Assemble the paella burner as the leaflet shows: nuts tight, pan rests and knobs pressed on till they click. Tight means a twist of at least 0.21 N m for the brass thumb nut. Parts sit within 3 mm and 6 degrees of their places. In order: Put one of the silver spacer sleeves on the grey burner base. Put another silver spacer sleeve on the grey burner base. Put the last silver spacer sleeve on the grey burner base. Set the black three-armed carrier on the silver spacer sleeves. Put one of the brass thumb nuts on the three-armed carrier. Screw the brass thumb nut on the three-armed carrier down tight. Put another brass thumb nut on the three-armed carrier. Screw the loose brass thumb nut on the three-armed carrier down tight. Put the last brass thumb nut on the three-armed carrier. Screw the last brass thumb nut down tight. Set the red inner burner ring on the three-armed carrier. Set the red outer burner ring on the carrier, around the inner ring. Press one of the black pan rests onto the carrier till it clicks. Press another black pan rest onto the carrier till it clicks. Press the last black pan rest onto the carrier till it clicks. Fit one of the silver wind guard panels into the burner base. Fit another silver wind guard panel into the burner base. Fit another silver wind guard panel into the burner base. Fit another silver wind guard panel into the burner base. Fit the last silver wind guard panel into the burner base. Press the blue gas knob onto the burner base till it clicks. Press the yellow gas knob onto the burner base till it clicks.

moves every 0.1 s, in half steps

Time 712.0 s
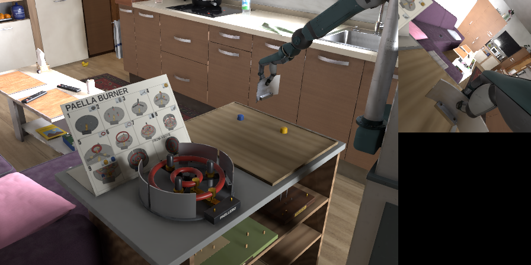C528 R569634624496600509429491570000t516539623i521553625m504551625e643533548

R500498498 B500500453
B500500461
R500498498t500513496m500493496 B500500471
B500500481
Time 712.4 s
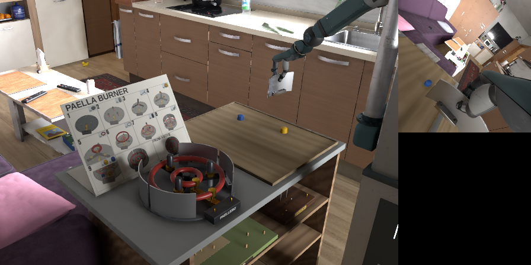C528 R582633633497600509436491577000t515539624i521553625m504551625e649533551

B500500490
R498498500
hold
hold
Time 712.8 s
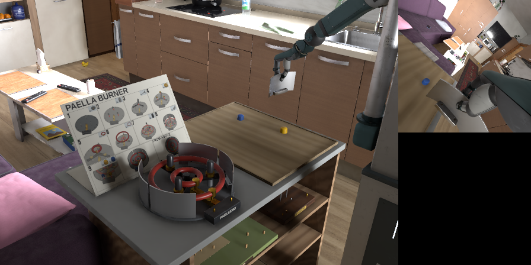C528 R584633634497600509437491577000t515539624i521553625m503551625e650533551

hold
B499500500
B495500500
B487500499
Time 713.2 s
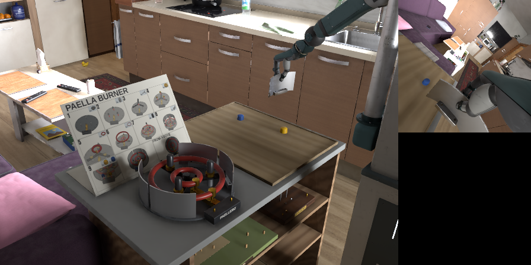C528 R583633634497600509437491577000t515539624i521553625m503551625e649533551

B477500499
B468500499
B461500499
B454500499
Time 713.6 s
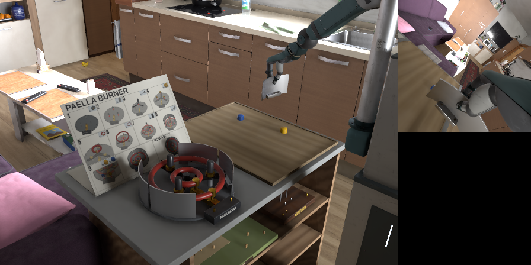C528 R573633624497600509438491578000t515539624i521553625m503551625e641533542

B447500499
B441500499
B436500498
B432500498
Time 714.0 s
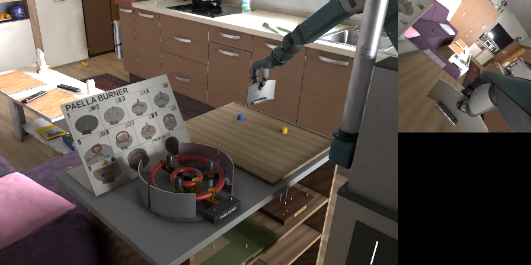C528 R555633607497600509438491578000t515539624i521553625m503551625e623533526

B429500498
B427500498
B426500498
B427500498
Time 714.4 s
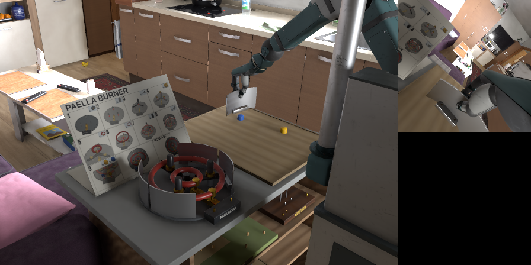C528 R534633586497600509438491578000t515539624i521553625m503551625e602533505

B428500498
B430500498
B433500498
B438500498
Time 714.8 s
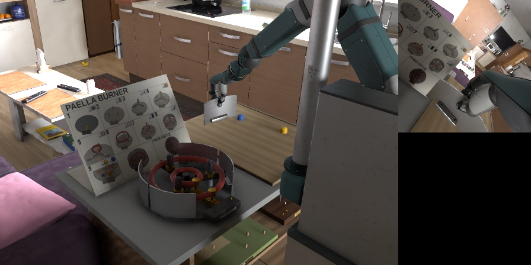C528 R513633567497600509439491578000t515539624i521553625m503551625e581533485

B443500499
B450500499
B457500499
Rt499513495m501494497 B464500499
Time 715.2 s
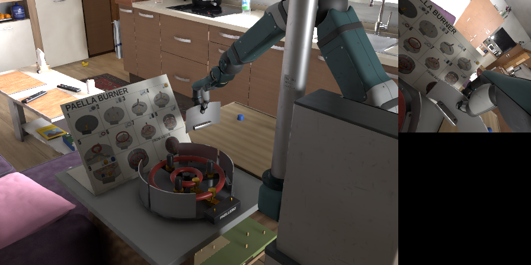C528 R499633554497600509439491579000t515539624i521553625m503551625e565533471

B472500499
B481500500
B490500500
hold
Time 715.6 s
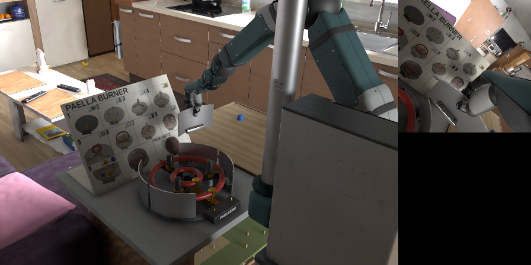C528 R494633549497600510439491579000t515539624i521553625m504551625e559533465

hold
hold
hold
R479498490500496500500
